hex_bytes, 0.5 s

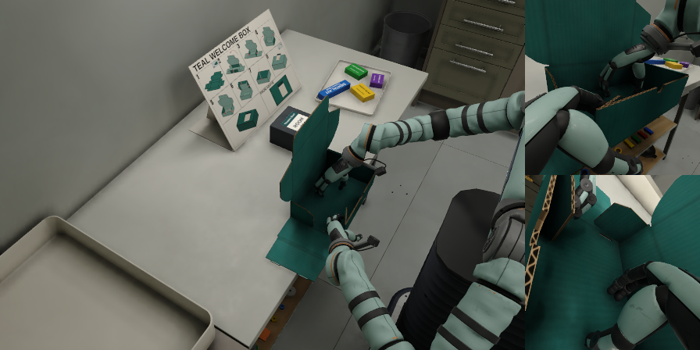R 196 1001 862, -4 100 8, -93 -1 -37, 52, tips 11 6 104, 18 70 105, 3 71 105. L 228 984 717, 57 61 56, 64 11 -76, 57, tips 13 -4 105, 18 -74 105, 4 -74 105. Base. Camera 1860, 0 73 68, 100 0 0

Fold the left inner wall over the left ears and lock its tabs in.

8008008008008008005DB8008008008008008008008008005DF7F653E82F8297E148E800800800800800800800800800800800800
